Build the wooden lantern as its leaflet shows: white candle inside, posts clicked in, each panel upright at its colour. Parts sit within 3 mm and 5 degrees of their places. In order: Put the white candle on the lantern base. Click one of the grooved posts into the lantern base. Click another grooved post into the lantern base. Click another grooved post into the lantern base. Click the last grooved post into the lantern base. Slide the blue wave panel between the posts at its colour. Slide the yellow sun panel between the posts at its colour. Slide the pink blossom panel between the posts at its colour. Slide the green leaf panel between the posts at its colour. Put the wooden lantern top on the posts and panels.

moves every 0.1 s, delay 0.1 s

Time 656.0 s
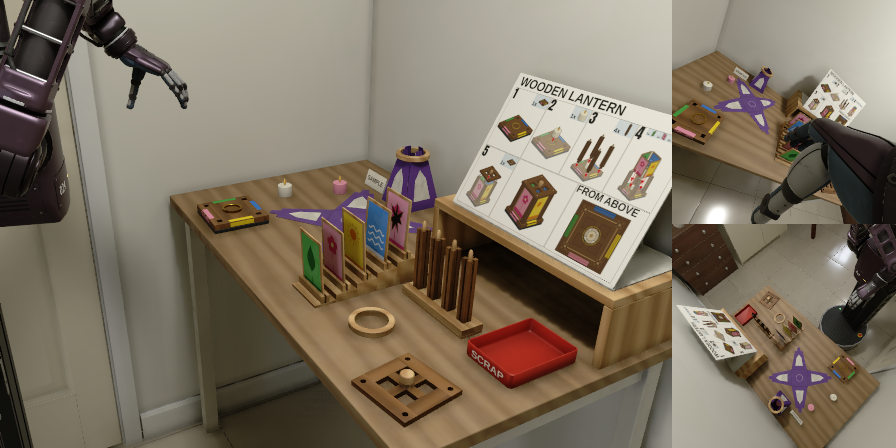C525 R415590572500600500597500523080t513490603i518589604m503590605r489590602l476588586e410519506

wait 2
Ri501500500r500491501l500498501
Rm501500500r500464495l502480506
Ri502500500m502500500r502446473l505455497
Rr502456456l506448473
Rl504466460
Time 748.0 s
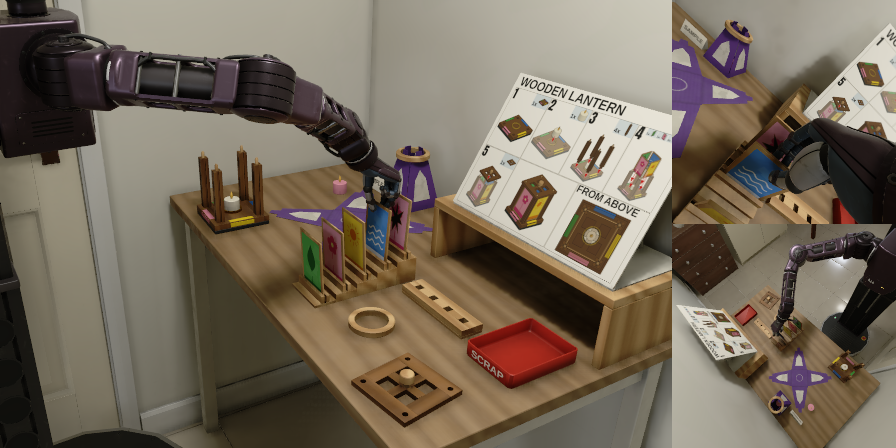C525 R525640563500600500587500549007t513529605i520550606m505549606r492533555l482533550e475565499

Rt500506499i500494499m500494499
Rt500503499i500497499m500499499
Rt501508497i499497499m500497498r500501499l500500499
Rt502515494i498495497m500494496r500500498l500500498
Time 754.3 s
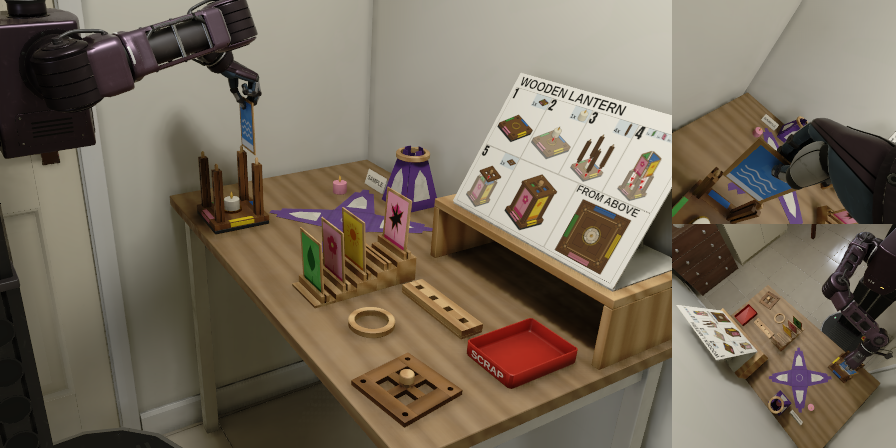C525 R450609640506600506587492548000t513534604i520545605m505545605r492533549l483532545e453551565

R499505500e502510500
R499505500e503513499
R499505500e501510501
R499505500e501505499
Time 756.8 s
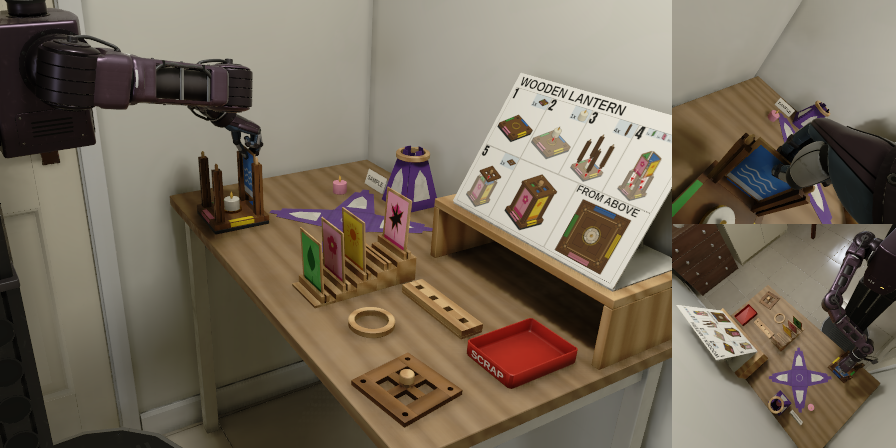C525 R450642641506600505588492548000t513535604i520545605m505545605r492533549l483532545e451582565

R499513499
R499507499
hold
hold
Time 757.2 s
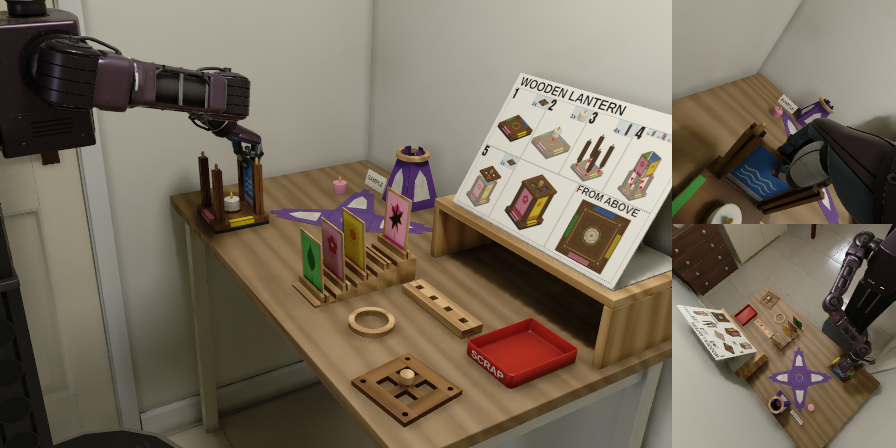C525 R450646640506600506587492548000t513534604i520545605m505545605r492533549l482532545e450584565

Rt501512495i499494498m499494497l499500500
Rt500504499i500498499m500498499l500500501
Rt500499500i500501500m500501500l501500500
Rt500497500i500503500m500503500l501500500
Rt500495500i500505500m500505500
Rt500493500i500507500m500507500r500500503l500500502
Ri500505500m500505500l500500503
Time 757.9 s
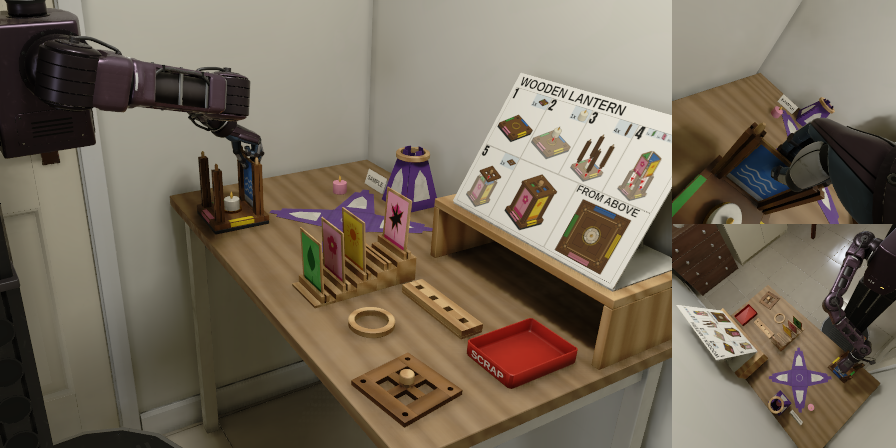C525 R450646640506600506587492548006t512531604i520549605m505549605r492533549l483532545e450584565

Ri500502500m500502500r500499503l500500502
Rr500500502l500500501
Rl500500501
Rr500500501
Rr500500502
Rl500501501
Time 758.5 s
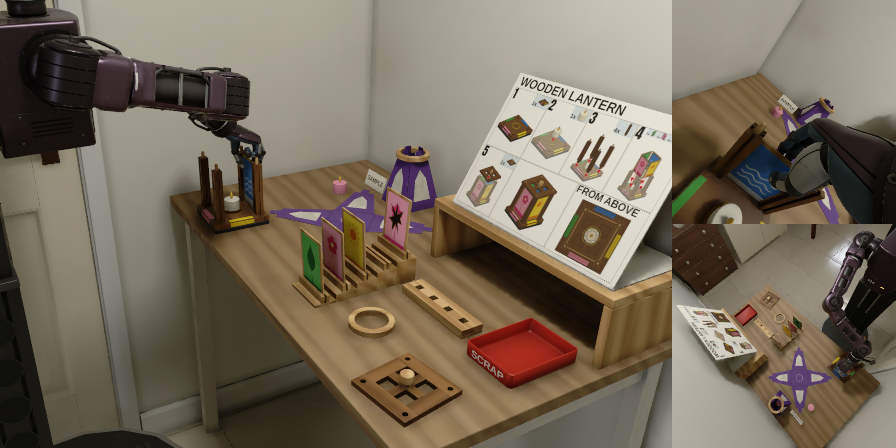C525 R450646640506600506587492548014t513526604i520552605m505553605r492533554l482532549e450584565

hold
R499494500t500494500i500507500m500507500r499501501
R499484500l500500501
R502473495499500500500
R508467487497500500500i500502500m500502500e516474490
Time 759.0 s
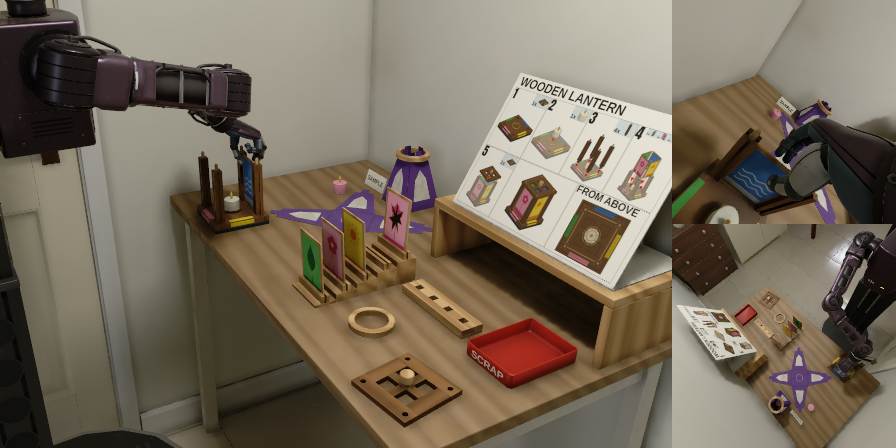C525 R450641640506600506587492548024t512521604i520558605m505558605r491534555l482533550e451583565

R515469476496500499500e521465484
R523478465495500498500e523460479
R527489458494500498500e522458476
R528495456494500499500
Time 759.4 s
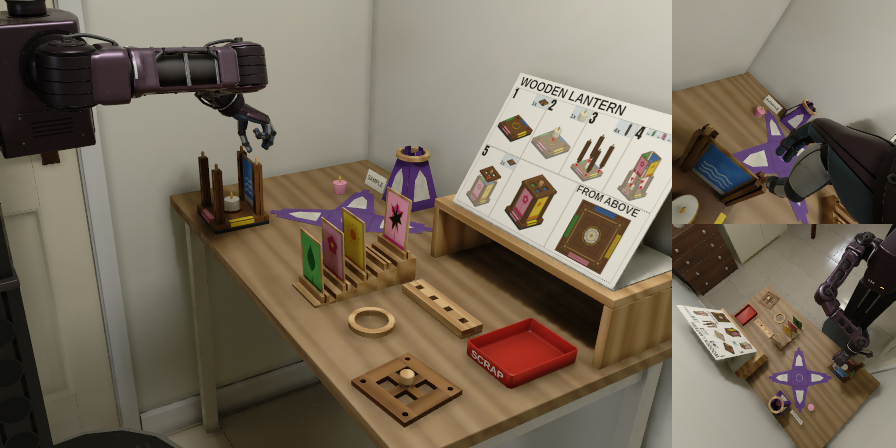C525 R458631629509600500587492548026t512520604i520559605m505559605r491534555l482532550e459569559

R530497454494501499500e517471470
R529500455494501499500e515478469
R529501455493500499500e512480471
R528503456493500499500e510482471
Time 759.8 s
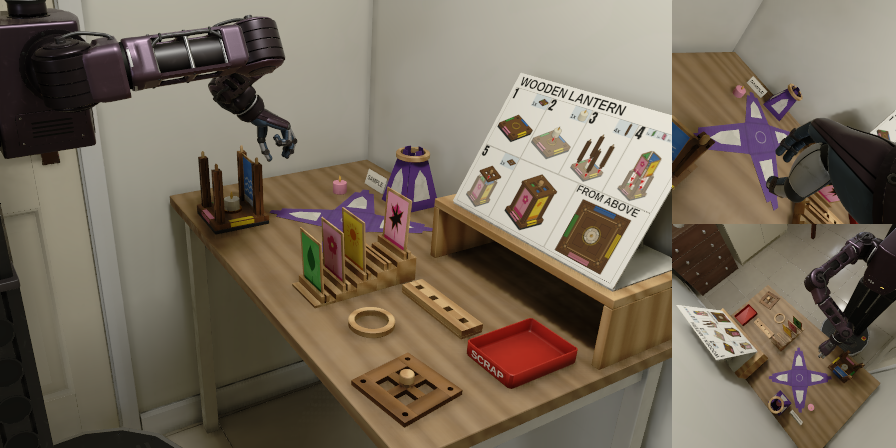C525 R473630609511599491587495549026t512520604i520559605m505559605r491534555l482532550e468556544

R529503456494500498500e509486470
R528503456494500498500e510496465
R528502456494500498500e510501461
R529503456494500498500e507499463
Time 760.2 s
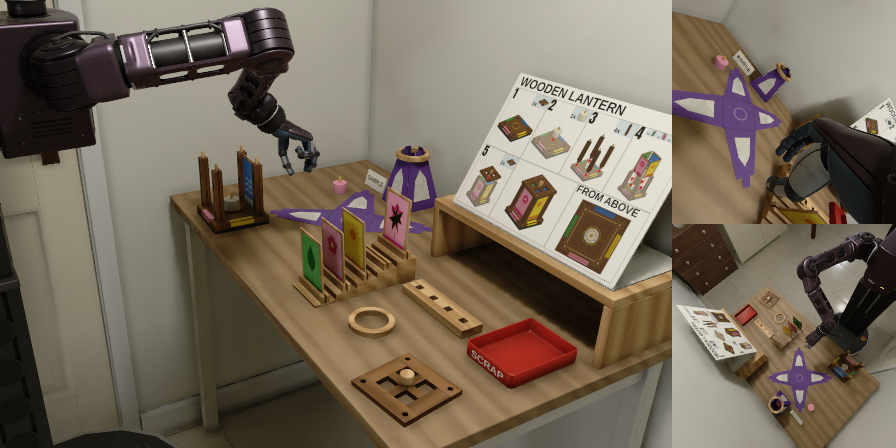C525 R486631590514598483587497549026t512520604i520559605m505559605r491534555l482532550e473552530

R529503456494500499500
R528503457494500498500e504503462
R527503458494500498500e503508462
R527503458494500498500e501512463
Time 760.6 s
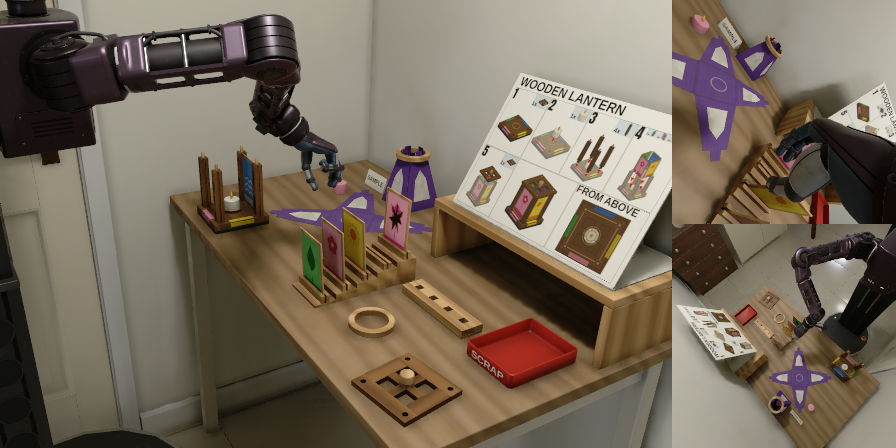C525 R500633572516595475587499550026t512520604i520559605m505559605r491534555l482532550e475553514

R524503462495500498500e499512467
R520502469496500499500e498509474
R516501476496500499500e497507478
R511500483e498508485
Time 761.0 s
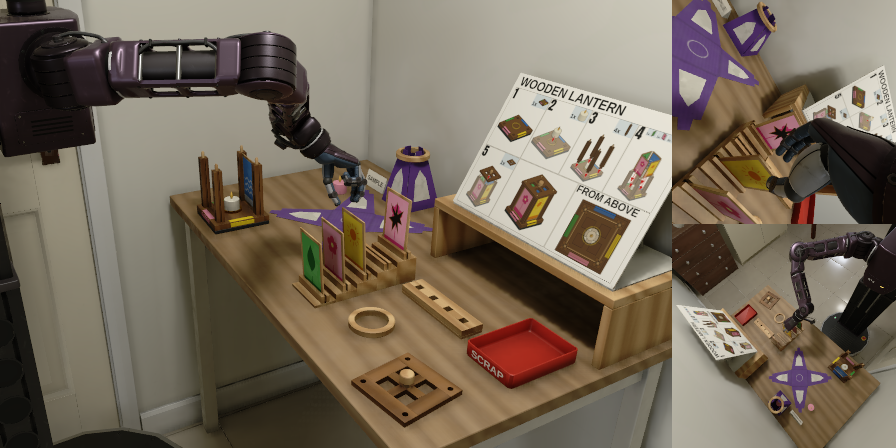C525 R509634559517594469587500550026t512520604i520559605m505559605r491534555l482532550e475557504

R506500490498500499500e498505488
R502499496
hold
hold
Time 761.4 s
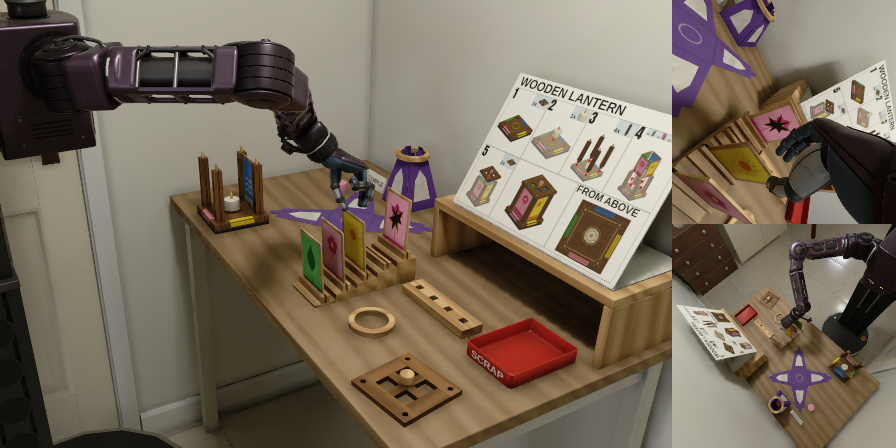C525 R512634555518593467587501550026t512520604i520559605m505559605r491534555l482532550e475559500

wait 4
R498499501
hold
hold
hold
R499505501t500504500i500495500m500495500
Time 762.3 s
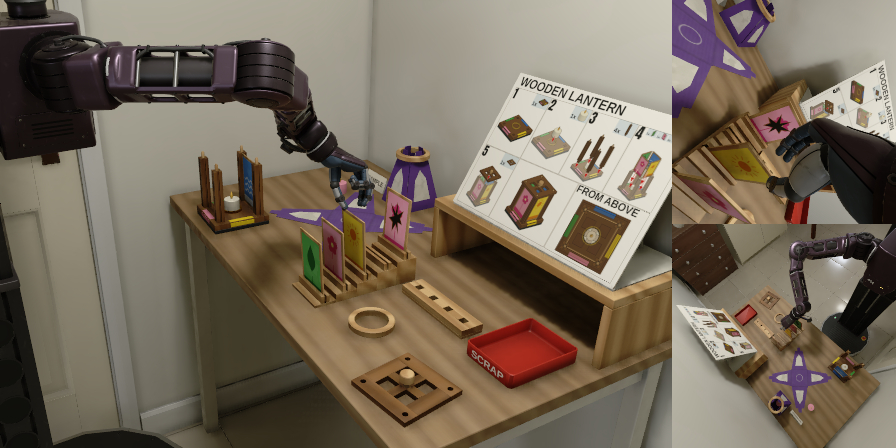C525 R511634556518593467587501550026t512520604i520559605m505559605r491534555l482532550e475559500

R498512502501500499500
R498517502i500495500m500495500
R499519501t500503500i500495500m500495500
R499516500t500503500i500495500m500495500
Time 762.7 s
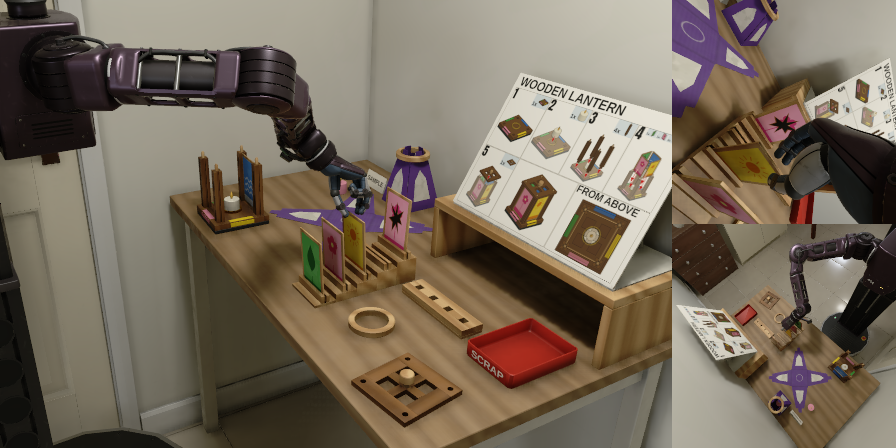C525 R511640556519593468587500550017t513524604i520554605m505554605r491534555l482532550e475561501

R499512500i500495500m500495500
R499506500t500503501i500494500m500495500
Rt500503500i500494500m500495500
Rt500504500i500494500m500495500
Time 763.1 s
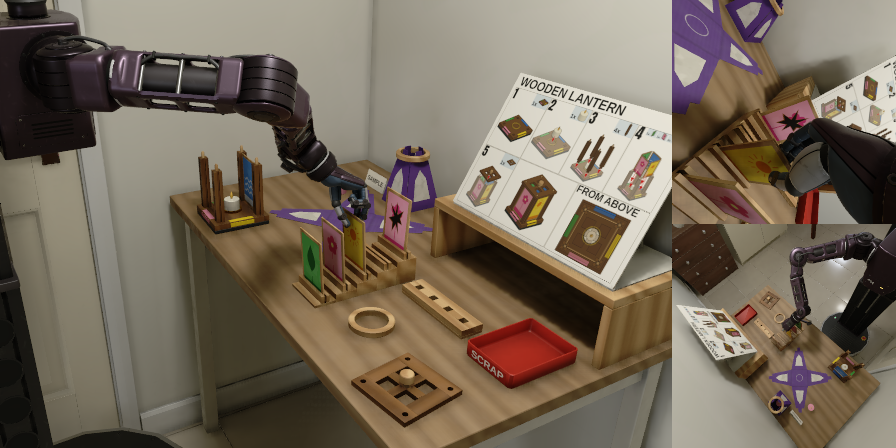C525 R511644556519593468587499550008t513527605i520548606m505548605r491534555l482532550e475565502

Rt500505500i500495500m500495500
Rm500496500
Rt500502500m500499500
Rt501507497i498495498m500497498r500500499l500500499
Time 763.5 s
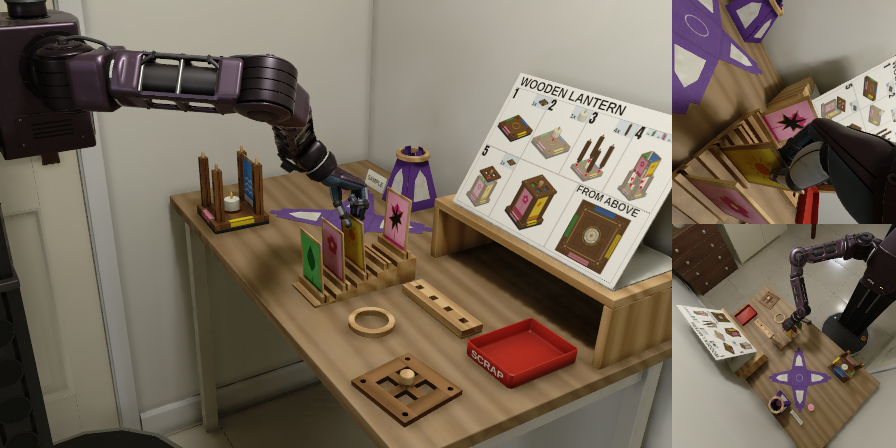C525 R511644556519593468587499550001t513530605i521543606m505543606r491534555l482532550e475565502

Rt501514494i497492496m499495496r500500497l501500498
Rt502518492i497490496m499492495
Rt502517493i498491496m499493496l501500498
Rr500500498l501500498
Ri497490496l501499498
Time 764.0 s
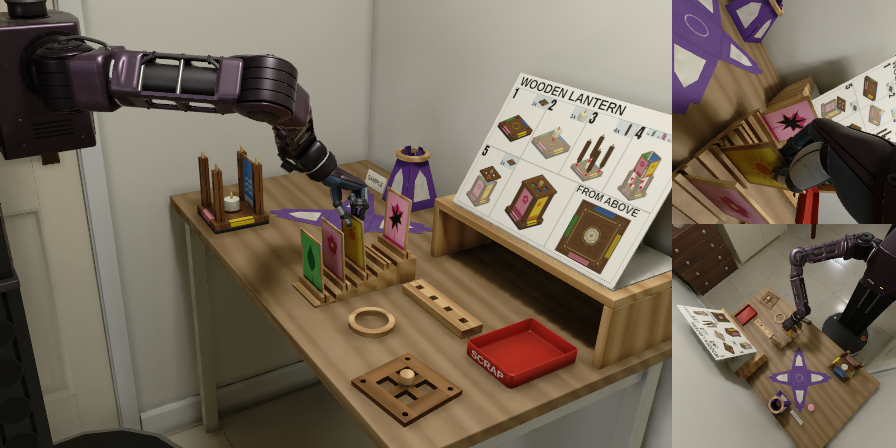C525 R511644556519593468587499550000t513532604i520543606m505542604r491534553l483533548e475565502

Ri497492497
hold
hold
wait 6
R498489501
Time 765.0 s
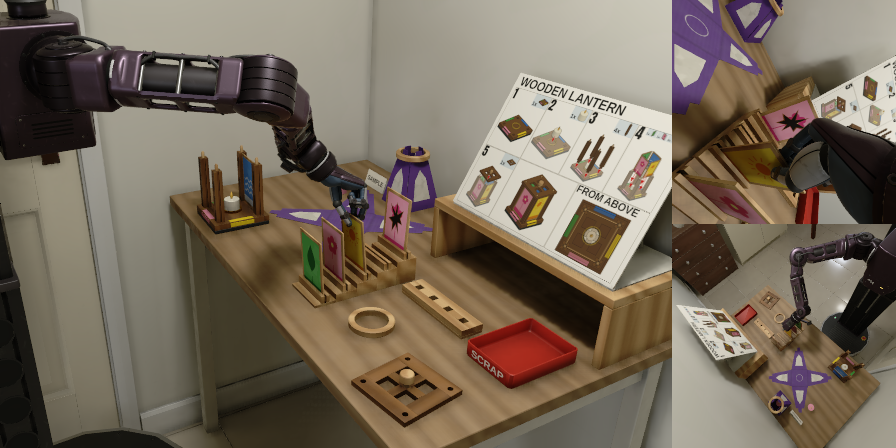C525 R511644556519593468587499550000t513532604i519543606m504542604r492533551l483532546e475565502

R497478502
R492473507500494500500
R484473514500488500500l500500499
R478476522500484499500
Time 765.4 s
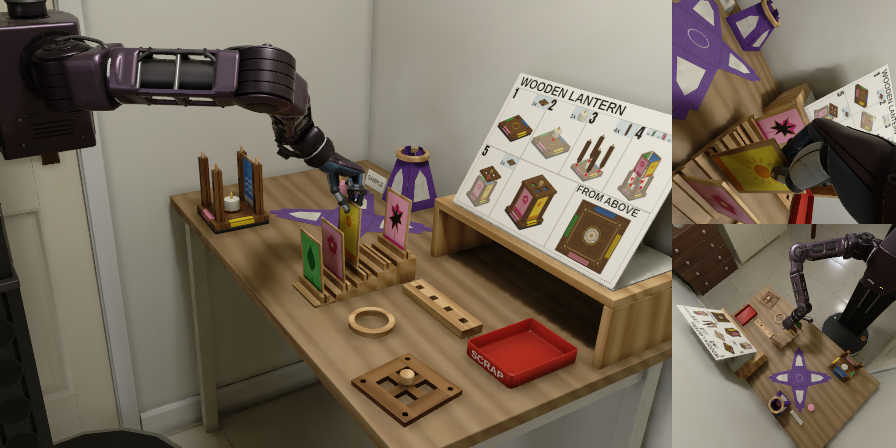C525 R509636558521593469584499554000t513532604i519543606m504542605r492533551l483532546e475561500

R474481526500482499500
R472484529500481500500
R472485529500481500500
R471487529501482499500e501489510
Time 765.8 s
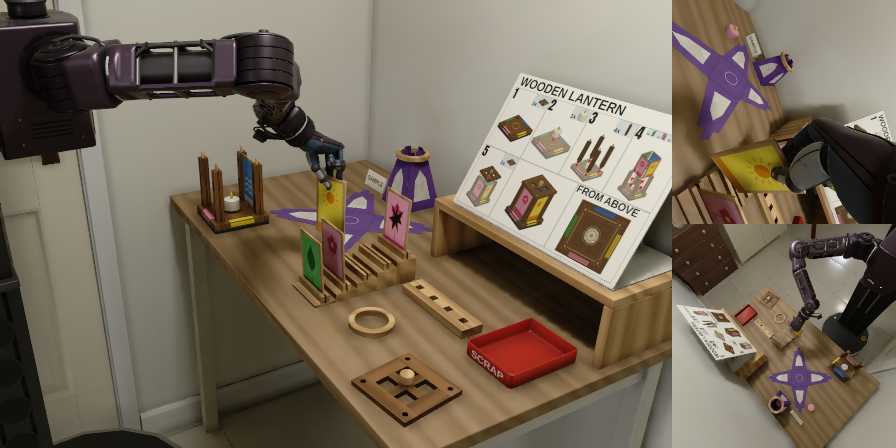C525 R499628568529593476567499574000t513532604i519543606m504542605r492533551l483532545e475556501

R471488529501482499500
R472488529500482500500
R472489529500481500500
R472489529501482500500
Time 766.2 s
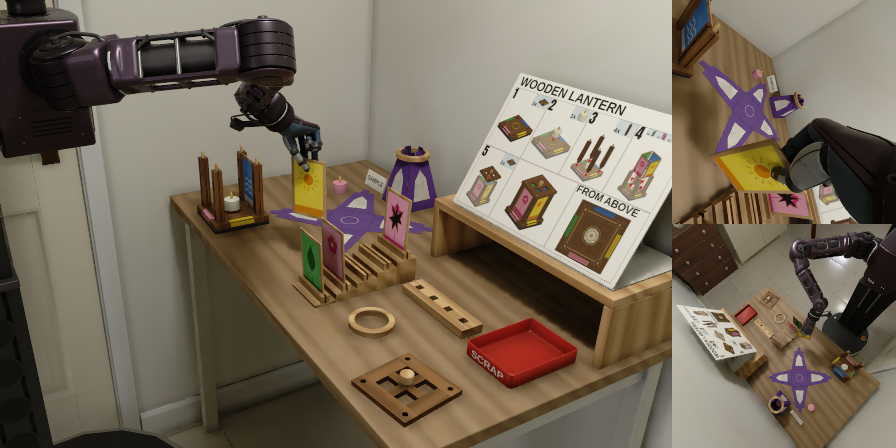C525 R487623580535593485545498589000t513532604i519543606m504542605r492533551l483532545e475552506

R471489529501482500500
R471489529501482500500
R471489529501481500500
R471489529501481500500
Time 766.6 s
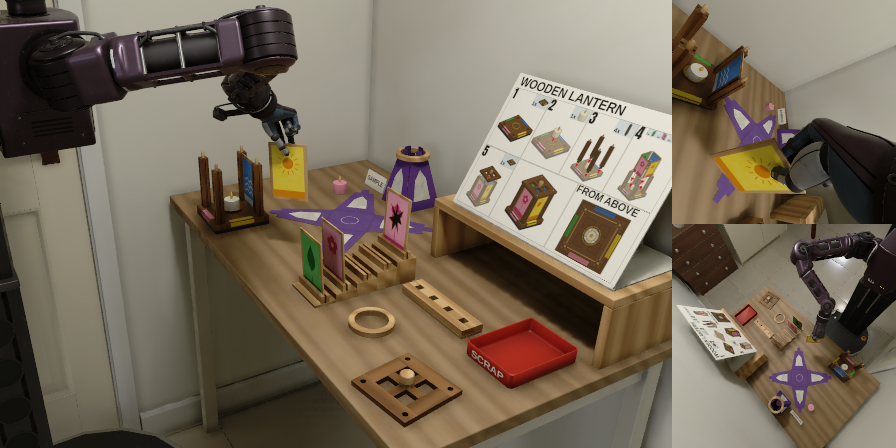C525 R475618592537593496520496598000t513532604i519543606m504542605r492533551l483532545e475549513

R472489529501481500500
R472490529501482500500e496489521
R472490529501482500500e494487524
R472490529501482500500
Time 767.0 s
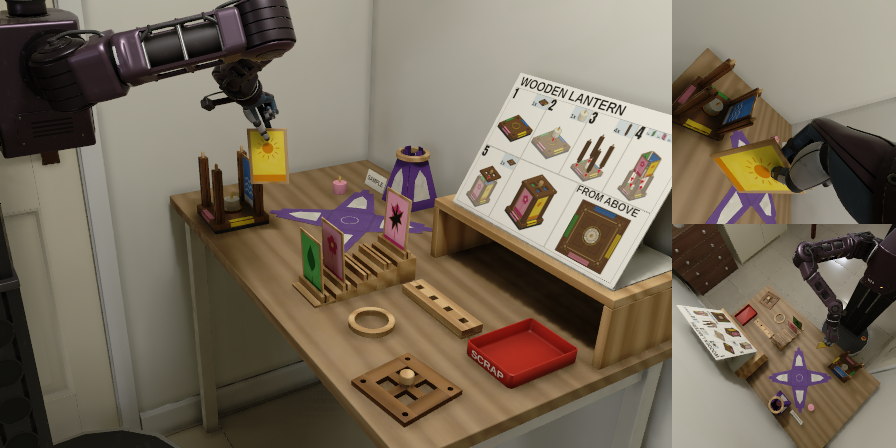C525 R463614604537593507493495600000t513532604i519543606m504542605r492533551l483532545e473545521

R472489529501481500500
R473489528501482500500
R475491526501483500500
R478492523501485500500
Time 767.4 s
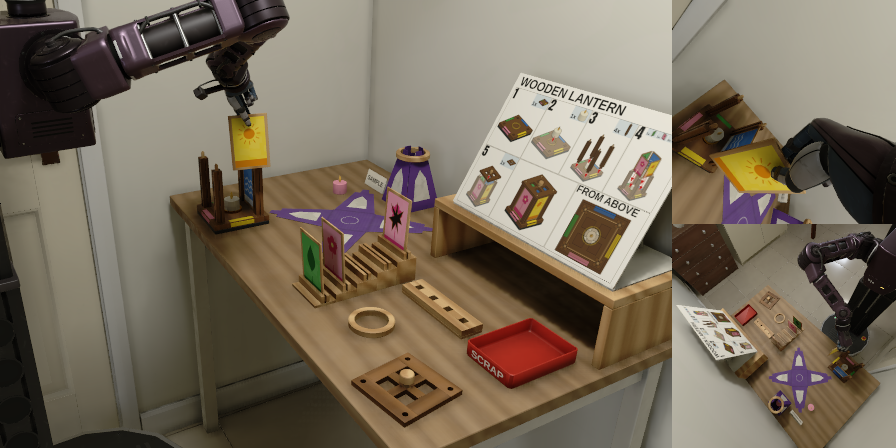C525 R451610617534592518465494593000t513532604i519543606m504542605r492533551l483532545e468538534

R482493519501488500500
R486494514500492501500
R490496510500494501500
hold
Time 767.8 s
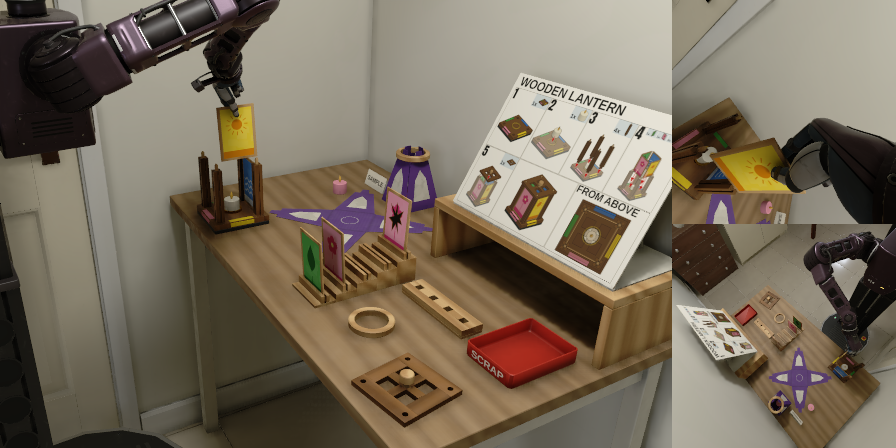C525 R445607623530593523453494588000t513532604i519543606m504542605r492533551l483532545e465535539

hold
R499500500
hold
hold
R498501500499498500500
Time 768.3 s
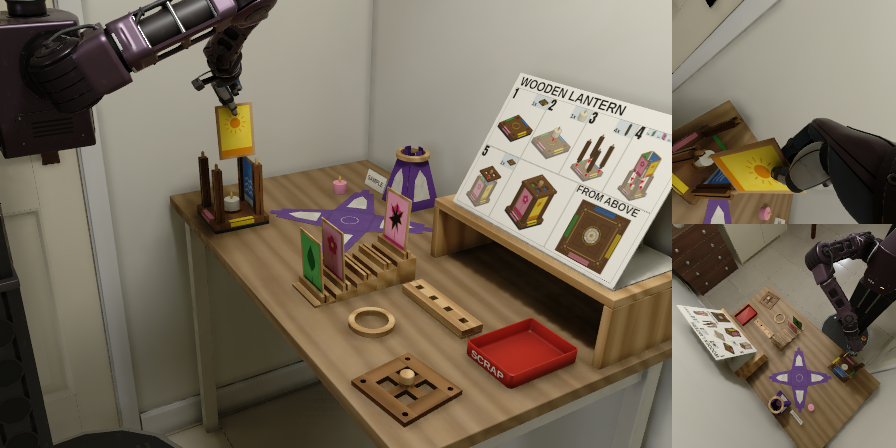C525 R444607624530593524451493587000t513532604i519543606m504542605r492533551l483532545e464534540

R498501501498495501500
R499501501498495502500
R499502501499497501500
R499504501
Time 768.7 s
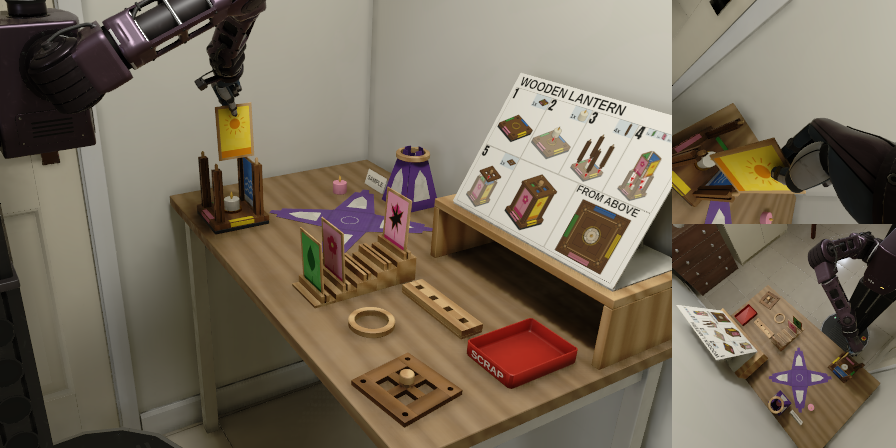C525 R444608624527594523447494584000t513532604i519543606m504542605r492533551l483532545e461529543

R499505500
R499505500
R499505500
R499505500
